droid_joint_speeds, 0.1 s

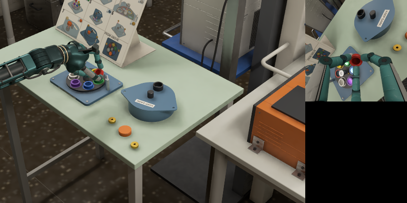R joints -3 -16 111 38 -20 128, 487 42 1002, 66 2 -75, -69 -38 -62, 28, tips 0 -23 150, 19 11 150, -19 11 150. Torso joints 843. Base. Camera -87 -1269 1979, 41 68 -61, 86 -51 1

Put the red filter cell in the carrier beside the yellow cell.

[-0.49, 0.36, -0.07, -0.89, -0.63, 0.93, 0.91, 0.000, 0.000, 0.000, 0.000, 0.000, 0.000, 0.000, 0.000, 0.000, 0.000, 0.000, 0.000, 0.00]
